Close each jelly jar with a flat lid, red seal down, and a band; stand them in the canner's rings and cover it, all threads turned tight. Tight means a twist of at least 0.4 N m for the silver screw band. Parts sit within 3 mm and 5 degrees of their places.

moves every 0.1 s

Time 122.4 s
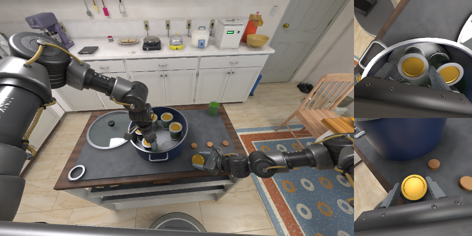C547 R525662328434564540552500586066e627586300 L463642340500600500439500579083e416535329

R502495503 L500495500
R504486508 L499486500500498500500
R509477517500502500500e506475505 L495476498500494500500
R515470527500505500500 L487469495500487500500
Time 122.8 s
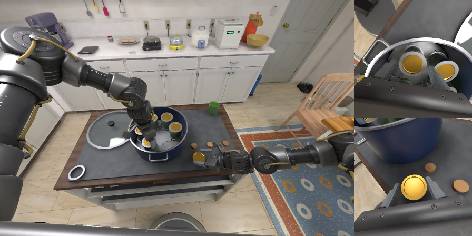C547 R527657331435564541553500585066e629581300 L463637340500600500436500577083e415531328

R521468536500508500500 L476471491500482500500
R524469541500509500500 L466481488500480500500
R526472545500510499500 L460491486500480500500
R526477547500511499500 L458497486500480500500
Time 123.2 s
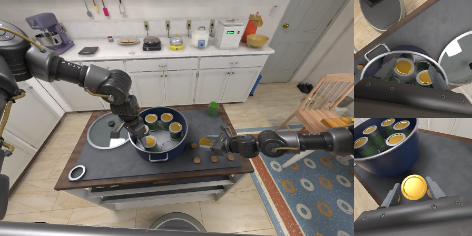C547 R536645347440564548562500578066e632570301 L451629335500600500419500558083e401526323

R528482550500512500500e501480504 L457499486500480500500
R529488550500511500500e498484505 L457500486500480500500e455510478
R530492550500511500500e496489506 L457500486500480500500
R529494550500511500500e494493507 L458500486499480500500
